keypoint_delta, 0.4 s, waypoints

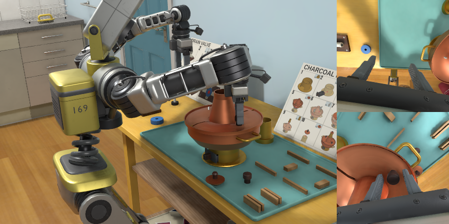R 198 528 1313, 2 100 -1, -6 -1 -100, 46. L 30 444 1651, 0 100 0, 33 0 -94, 79. Base. Camera 712, -2 35 94, 100 6 0

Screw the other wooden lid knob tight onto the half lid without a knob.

R500488499499500501500500500 L500500500 B500500500
